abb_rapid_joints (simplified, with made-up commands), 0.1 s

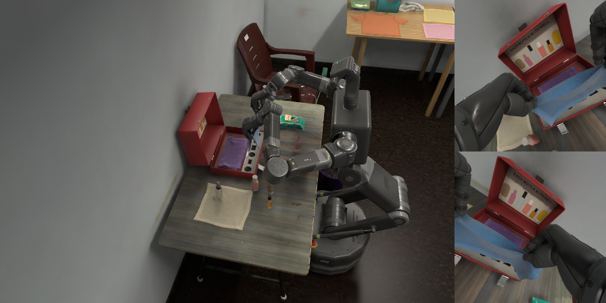R joints 89 33 -60 117 58 -103 72, 487 -87 995, 0 9 -100, 100 -1 0, 1, tips 16 36 126, 22 52 126, 3 52 126, -12 47 122, -28 49 109. L joints 96 36 -69 116 63 -95 75, 489 89 996, 0 -9 -100, -100 1 0, 0, tips 16 -38 125, 21 -50 126, 3 -50 126, -12 -47 122, -28 -49 109. Torso joints 213. Base. Camera 224 1454 2257, 20 -68 -71, -97 -24 -4
T_ROB_R: MoveAbsJ [88.6,32.8,-60.1,116.7,57.8,-102.8,72.5], v10, fine, tool0;
T_ROB_R: g_MoveTo 0.8;
T_ROB_R: Set_thumb [16.2,36.3,125.7];
T_ROB_R: Set_index [22.1,52.4,126.3];
T_ROB_R: Set_middle [2.8,51.7,125.9];
T_ROB_R: Set_ring [-12.5,47.4,122.0];
T_ROB_R: Set_little [-27.7,48.6,109.2];
T_ROB_L: MoveAbsJ [96.5,36.4,-69.5,116.5,62.8,-95.3,75.1], v10, fine, tool0;
T_ROB_L: g_MoveTo 0.0;
T_ROB_L: Set_thumb [15.8,-38.5,125.0];
T_ROB_L: Set_index [21.4,-50.4,125.7];
T_ROB_L: Set_middle [2.6,-50.1,125.8];
T_ROB_L: Set_ring [-12.4,-46.8,122.0];
T_ROB_L: Set_little [-27.7,-48.9,108.7];
Set_torso [213.2];
Set_base [0.0,0.0,0.0];

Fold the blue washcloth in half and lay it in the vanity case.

T_ROB_R: g_MoveTo 0.0;
T_ROB_R: Set_thumb [21.6,84.9,97.5];
T_ROB_R: Set_index [17.6,24.4,112.3];
T_ROB_R: Set_middle [5.3,37.1,117.9];
T_ROB_R: Set_ring [-12.5,47.2,122.0];
T_ROB_R: Set_little [-27.6,48.5,109.3];
T_ROB_L: Set_thumb [21.5,-83.0,97.9];
T_ROB_L: Set_index [18.2,-23.6,111.7];
T_ROB_L: Set_middle [5.0,-37.4,118.6];
T_ROB_L: Set_little [-27.6,-48.9,108.7];
Set_base [0.1,-0.1,0.0];
